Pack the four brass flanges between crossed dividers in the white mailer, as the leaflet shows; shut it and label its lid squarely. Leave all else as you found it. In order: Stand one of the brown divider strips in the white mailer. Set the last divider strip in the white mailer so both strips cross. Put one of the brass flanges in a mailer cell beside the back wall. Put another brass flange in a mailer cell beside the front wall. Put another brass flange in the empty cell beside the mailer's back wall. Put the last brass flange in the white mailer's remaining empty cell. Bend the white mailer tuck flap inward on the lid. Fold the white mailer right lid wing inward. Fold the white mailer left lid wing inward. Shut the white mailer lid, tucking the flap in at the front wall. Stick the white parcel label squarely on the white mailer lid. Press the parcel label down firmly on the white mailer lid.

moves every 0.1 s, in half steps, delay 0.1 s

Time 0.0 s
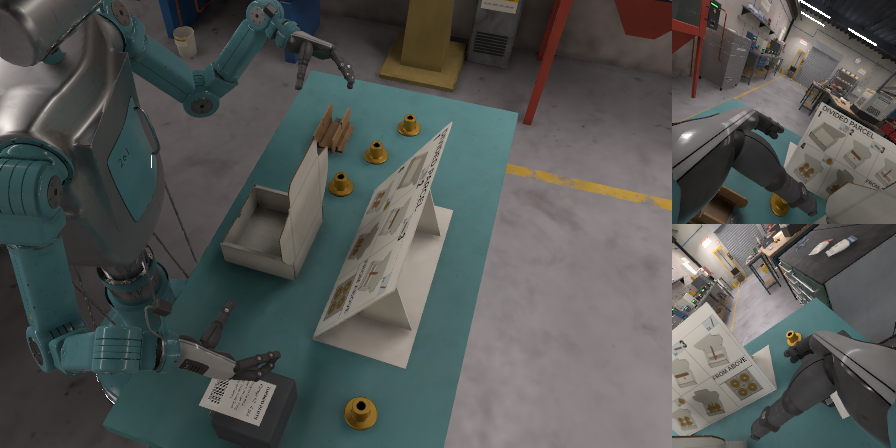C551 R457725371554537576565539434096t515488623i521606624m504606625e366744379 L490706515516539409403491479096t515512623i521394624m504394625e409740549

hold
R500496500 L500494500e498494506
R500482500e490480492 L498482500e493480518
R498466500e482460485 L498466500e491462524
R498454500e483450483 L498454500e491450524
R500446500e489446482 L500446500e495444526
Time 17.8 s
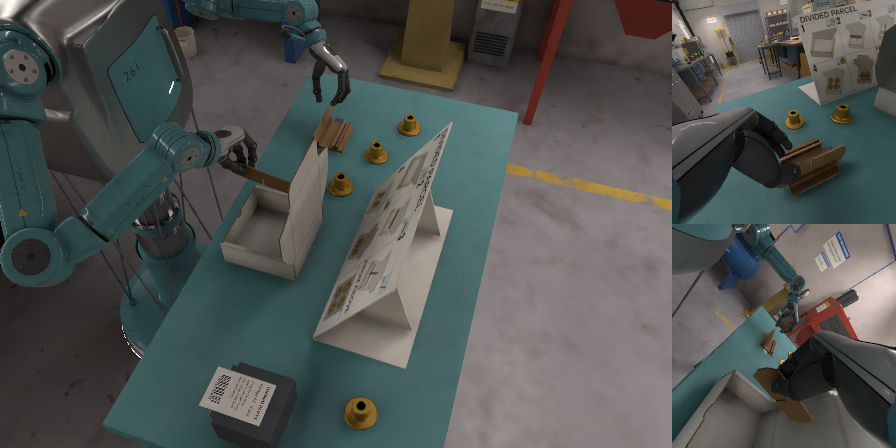C551 R447716460527596506541483590000t515539625i521552626m504554625e375690388 L490742545483587453406500535024t515473624i521434625m504434625e412708608

R487508480468492489500
R490506488480494493500
R496502494492498498500
hold
hold
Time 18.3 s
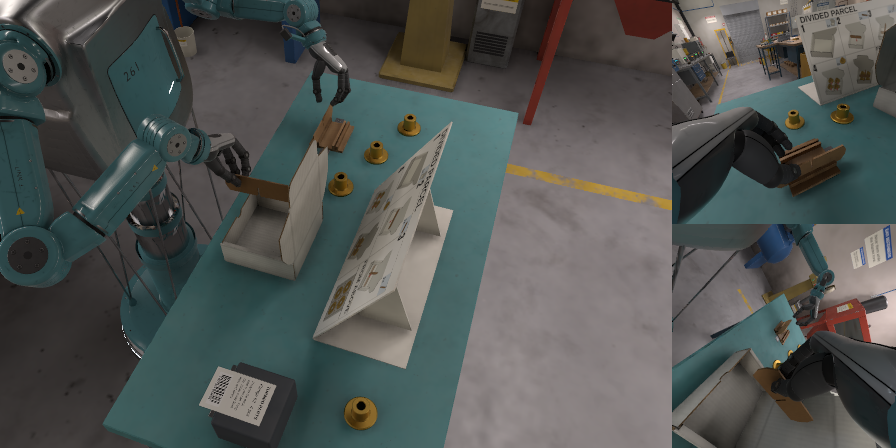C551 R445718455535593487535500594000t515539625i521552626m504554625e376689386 L490742545483587453406500535024t515473624i521434625m504434625e412708608

L500526500
L500550500
L500554500
L500544500
L500526500
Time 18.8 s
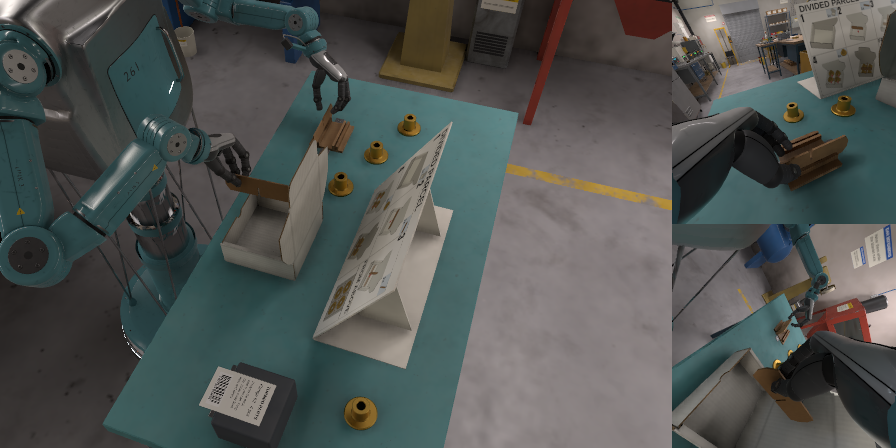C551 R445718455535593487535500594000t515539625i521552626m504554625e376689386 L490750545483587453406500535024t515473624i521434625m504434625e411709606

hold
L500500500
Lt500497500i500501500m500501500
Lt500495500i500504500m500504500
hold
Lt500496500i500504500
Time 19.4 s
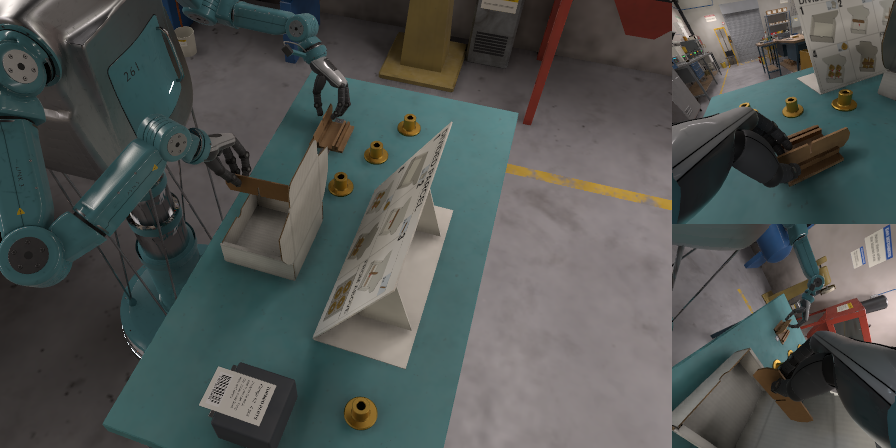C551 R445718455535593487535500594000t515539625i521552626m504554625e376689386 L490754545483587453406500535021t515471624i521435625m504435625e410710605

Lt500496500i500504500m500504500
Li500504500
Lt500496500i500504500m500504500
Lt500496500i500504500m500504500
Lt500496500i500504500m500504500
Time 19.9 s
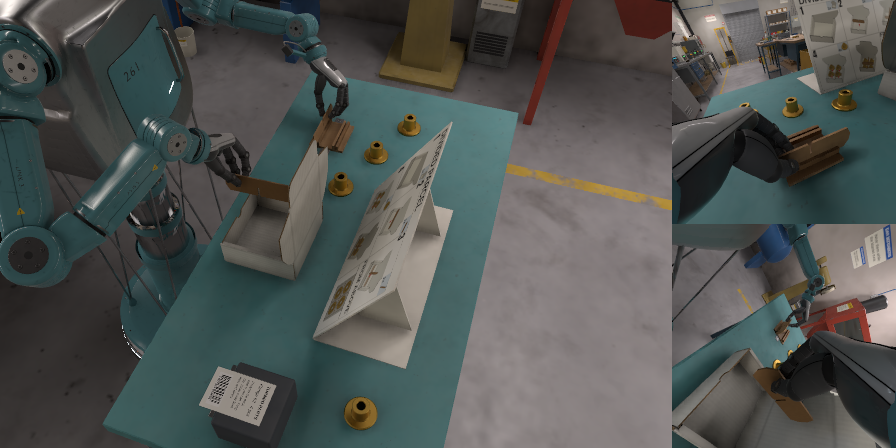C551 R445718455535593487535500594000t515539625i521552626m504554625e376689386 L490753545483587453406500535008t515464624i521442625m504441625e410710605

Lt500496500i500504500m500504500
Lt500496500i500504500m500504500
Lt500496500i500505500m500504500
Lt500499499i500501499m500499500
Lt500495498i500503498m500500499
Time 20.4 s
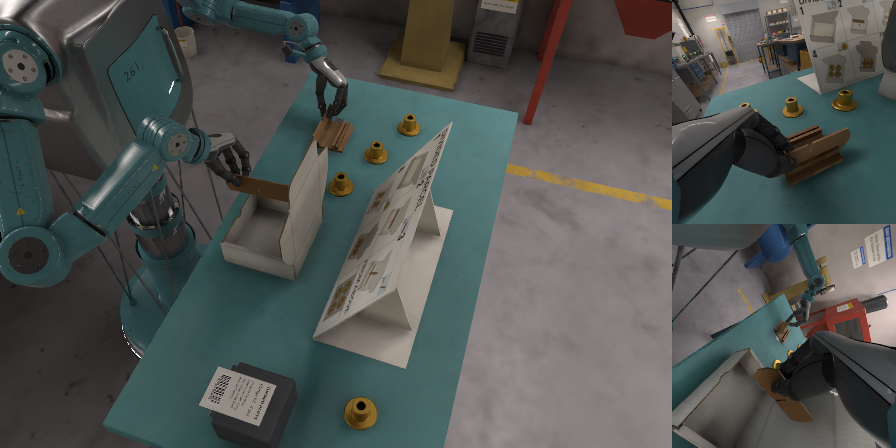C551 R445718455535593487535500594000t515539625i521552626m504554625e376689386 L490753545483587453406500534000t515461625i521446626m504446625e410710605

Lt501491497i499504498m500501499
Lt501489497i499506498m500503499
L500496500t501490497
R500500500504502498500 L500470500i500507498m500504499
R502500502508504498500 L500442500i500507497e506492510
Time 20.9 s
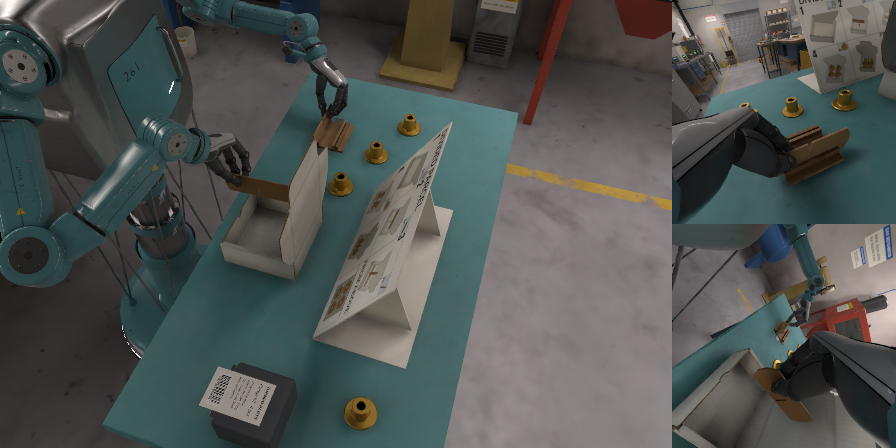C551 R445718455535593487535500594000t515539625i521552626m504554625e375689386 L490753545483587453406500535000t515460624i521446625m504445625e410709606

R502500500510506496500 L500426500
R500500500510506496500 L500428496
R500500500506504498500 L495438484
R500500500 L487452468
L478470443
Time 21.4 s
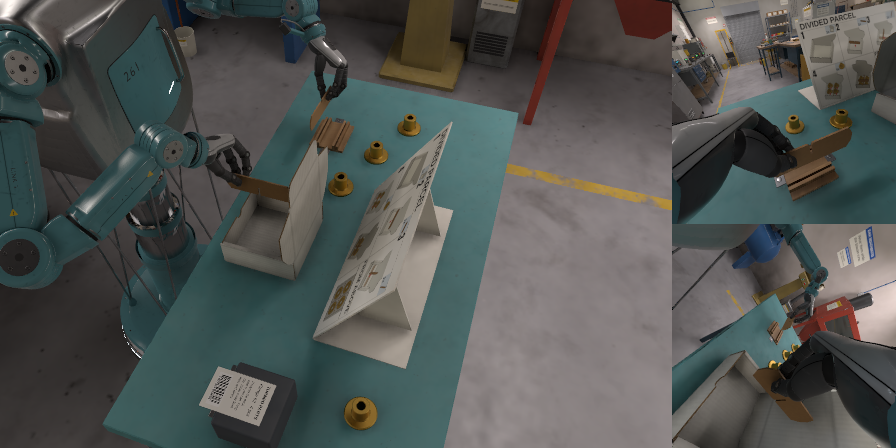C551 R445718456537593492539492592000t515539625i521552626m504554625e372689386 L490737544483587454406500534000t515460624i521446625m504446625e413707608

L470488423
L467498411
L465500405
L463500403
L463500405
